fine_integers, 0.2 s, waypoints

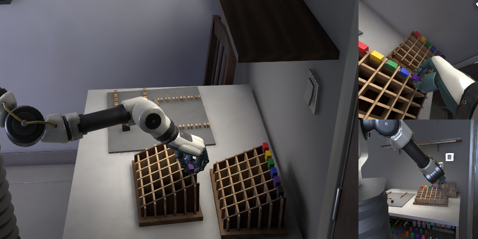R 501 -612 128, 6 -1 -100, 86 -51 5, 8, tips 14 34 124, 23 57 125, 6 58 125, -10 43 56, -22 42 51. Base. Camera -292 -1584 1067, 52 67 -53, 79 -62 -1
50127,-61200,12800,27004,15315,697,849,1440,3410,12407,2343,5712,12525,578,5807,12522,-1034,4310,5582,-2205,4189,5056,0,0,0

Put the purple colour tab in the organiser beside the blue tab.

50127,-61200,12800,26925,15346,517,0,1490,3861,12307,2293,5463,12525,578,5557,12473,-975,4184,5590,-2162,4189,5046,-21,-8,-8
